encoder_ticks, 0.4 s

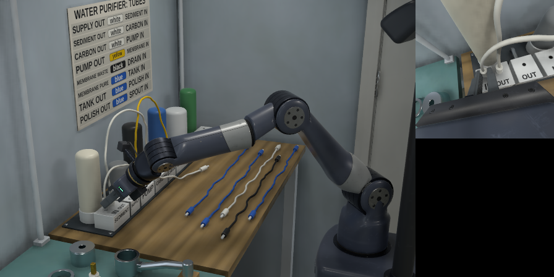R joints -39 50 48 -38 50 55, 681 368 878, 72 -1 -69, 0 -100 2, 13. Torso joints 300. Base. Camera -53 1498 1526, 35 -87 -34, -93 -37 0
1606,2622,2590,1621,2613,2674,13,300,0,0,2048

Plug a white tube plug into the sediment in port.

1607,2635,2598,1615,2599,2686,0,300,0,0,2048
